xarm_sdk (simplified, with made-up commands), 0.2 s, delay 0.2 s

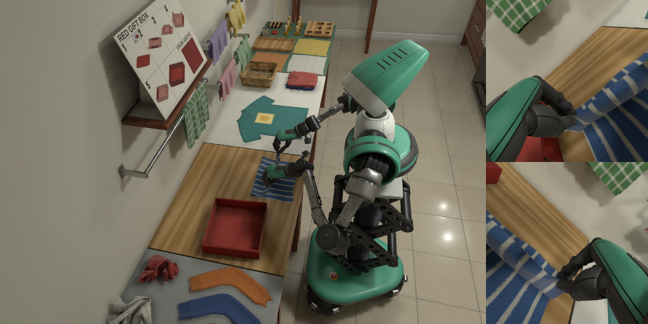R 432 -111 94, 27 3 -96, 95 16 27, 0, tips 16 39 125, 22 52 126, 8 51 125, -13 47 122, -28 49 109. L 431 105 97, 27 -4 -96, -95 16 -28, 0, tips 16 -43 125, 22 -53 126, 6 -52 126, -12 -47 121, -27 -49 109. Base. Camera 193 1238 1303, 22 -70 -68, -97 -25 -6
right.set_servo_cartesian([432.3, -111.2, 93.9, 164.3, 0.7, 99.5])
right.set_gripper_position(0)
right.move_thumb(15.7, 39.4, 125.2)
right.move_index(21.5, 51.8, 126.1)
right.move_middle(8.4, 51.1, 125.5)
right.move_ring(-12.9, 47.1, 121.9)
right.move_little(-27.8, 48.7, 109.4)
left.set_servo_cartesian([430.9, 105.1, 97.4, -163.9, 0.3, -99.7])
left.set_gripper_position(0)
left.move_thumb(15.8, -42.7, 124.7)
left.move_index(21.7, -53.4, 126.1)
left.move_middle(5.9, -51.7, 125.6)
left.move_ring(-12.5, -47.1, 121.4)
left.move_little(-27.3, -49.3, 109.3)
base.move(0.0, 0.0, 0.0)

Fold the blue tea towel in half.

right.set_servo_cartesian([399.9, -111.5, 62.3, 162.3, 0.6, 99.5])
right.move_thumb(21.6, 85.3, 97.1)
right.move_index(18.5, 24.8, 111.8)
right.move_middle(4.8, 38.4, 117.9)
right.move_ring(-12.9, 47.9, 121.9)
right.move_little(-27.8, 49.3, 109.4)
left.set_servo_cartesian([396.4, 103.3, 64.9, -162.4, 0.4, -100.2])
left.move_thumb(21.9, -86.1, 97.3)
left.move_index(18.6, -28.0, 113.1)
left.move_middle(5.0, -39.5, 119.1)
left.move_ring(-12.4, -46.8, 121.1)
left.move_little(-27.3, -50.0, 109.3)
base.move(0.0, -0.2, 0.0)
